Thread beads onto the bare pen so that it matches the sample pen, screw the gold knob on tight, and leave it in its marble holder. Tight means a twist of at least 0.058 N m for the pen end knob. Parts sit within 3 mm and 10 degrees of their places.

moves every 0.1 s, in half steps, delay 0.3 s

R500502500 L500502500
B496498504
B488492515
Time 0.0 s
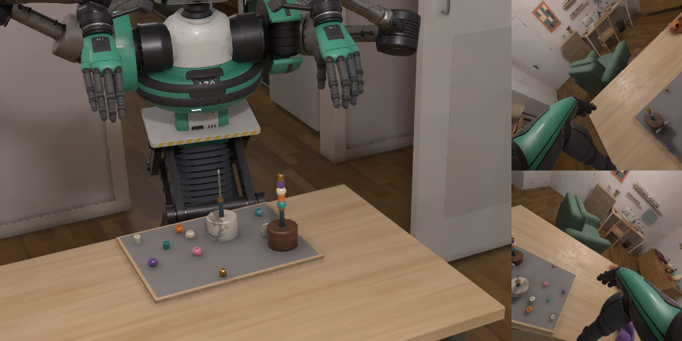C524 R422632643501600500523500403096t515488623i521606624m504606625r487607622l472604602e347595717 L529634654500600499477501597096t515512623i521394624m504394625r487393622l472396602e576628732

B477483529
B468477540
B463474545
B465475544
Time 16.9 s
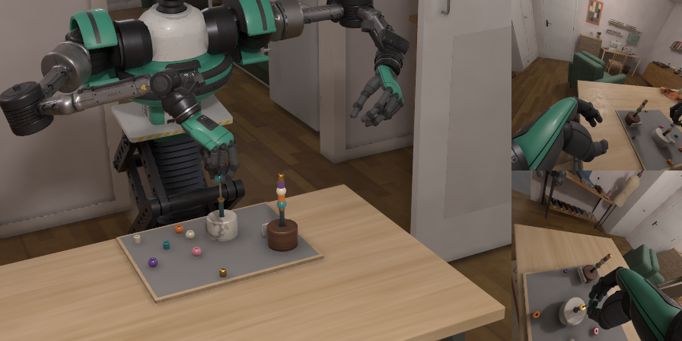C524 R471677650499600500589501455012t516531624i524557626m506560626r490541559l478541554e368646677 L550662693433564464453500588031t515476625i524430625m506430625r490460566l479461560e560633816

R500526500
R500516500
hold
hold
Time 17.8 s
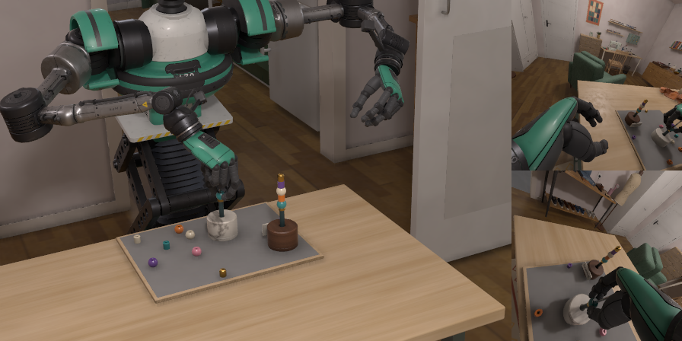C524 R471686650499600500589501455012t516531624i524557626m506560626r490541559l478541554e367650678 L550662693433564464453500588031t515476625i524430625m506430625r490460566l479461560e560633816

R499492502500494500500t500498500i500503500m500503500
R500482506500488500500t500497500i500503500m500503500
R502470521501474498500t500494500i500509500m500507500r500500502l500500502
R505466541501460498500t500497500r500498503l501498503
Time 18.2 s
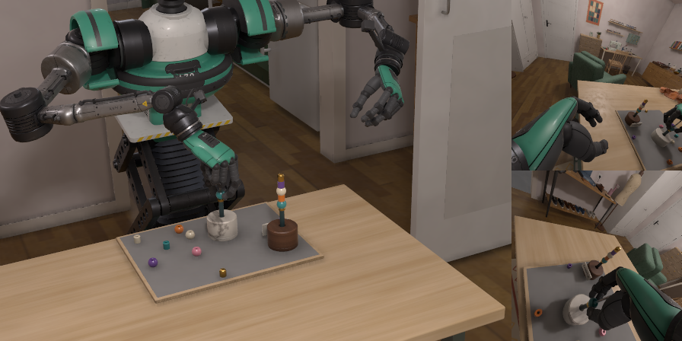C524 R471685650499600500590501456016t515529624i524559626m506561626r490541559l478541554e367649678 L550662693433564464453500588031t515476625i524430625m506430625r490460566l479461560e560633816

R503488561500442500500r500498503
R500520573500428500500r500499503l501499503e499508502
R493552569500420500500l500500503
R486570556501420498500r500500502l500500502
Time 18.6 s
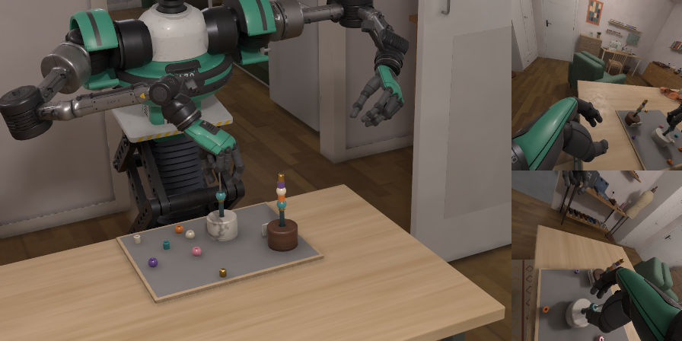C524 R471679655500600500597500475028t515525625i524568626m506568626r490540561l479539556e367648678 L550662693433564464453500588031t515476625i524430625m506430625r490460566l479461560e560633816

R486584542502430499500r500500502l500500502
R490584528502442499500
R496568515502466501500r500501501
R498546508500486500500
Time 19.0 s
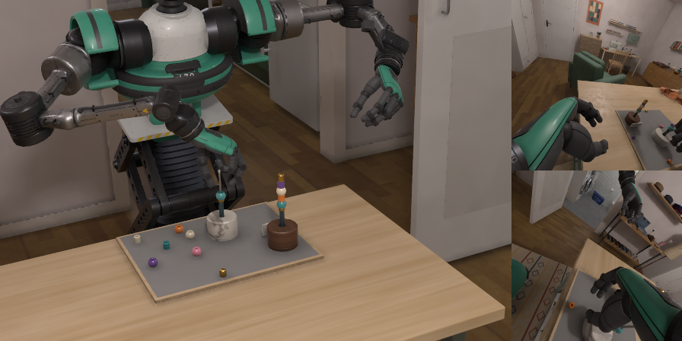C524 R470689668500600499596500529029t515525625i524568626m506569626r490539564l479539559e367652679 L550662693433564464453500588031t515476625i524430625m506430625r490460566l479461560e560633816

R498522501
hold
R500502500
hold
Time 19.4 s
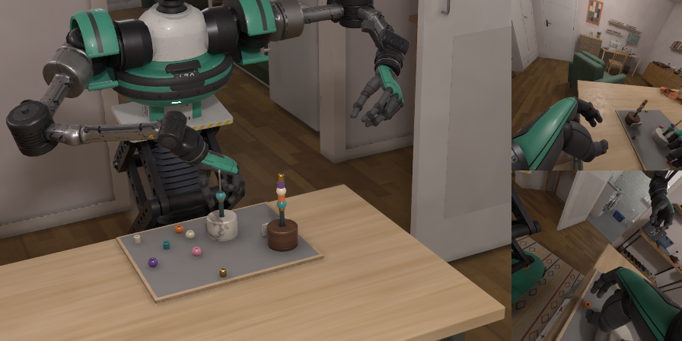C524 R469701671500600500588499548029t515525625i524568626m506569626r490540566l479539560e369658680 L550662693433564464453500588031t515476625i524430625m506430625r490460566l479461560e560633816

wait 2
R499516502
R499530502
R499536502499500502500
R500528500
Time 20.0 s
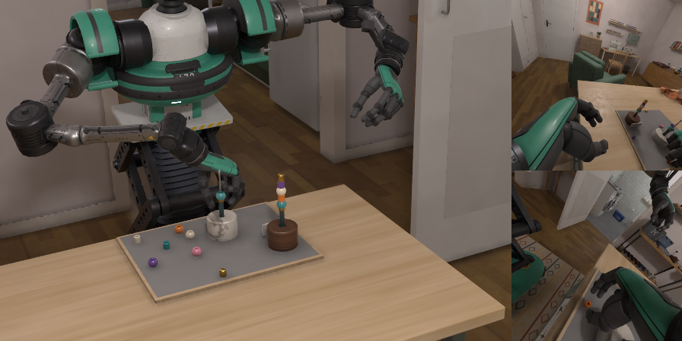C524 R469701671501600500588499548029t515525625i524568626m506569626r490540566l479539560e369659680 L550662693433564464453500588031t515476625i524430625m506430625r490460566l479461560e560633816

R500516500
hold
hold
Rt500503500i499496500m500496500
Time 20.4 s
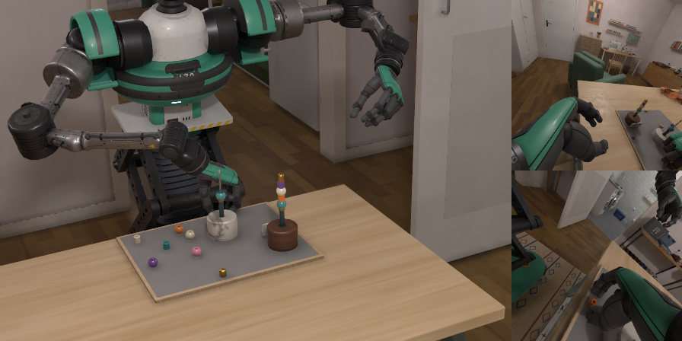C524 R469707671500600500588500548029t515525625i524568626m506569626r490540566l479539560e369660681 L550662693433564464453500588031t515476625i524430625m506430625r490460566l479461560e560633816

Rt500506500i499494500m500494500
Ri500494500m500494500
Rt500505500i500494500m500494500
Rt500505500i500494500m500494500
Rt500505500i500494500m500494500
